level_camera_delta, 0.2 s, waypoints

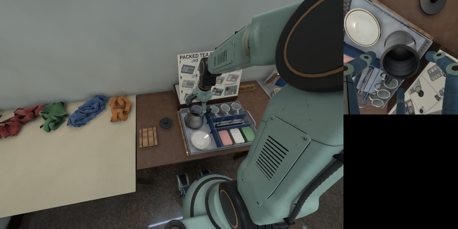R 149 524 386, 0 100 0, -15 0 99, 105, tips 0 -61 147, 52 30 147, -52 30 147. Base. Head -9 58. Camera 698, 0 85 53, 100 0 0

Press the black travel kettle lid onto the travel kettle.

R500500500500500500501t500500500i501501500m499500500 B500500500
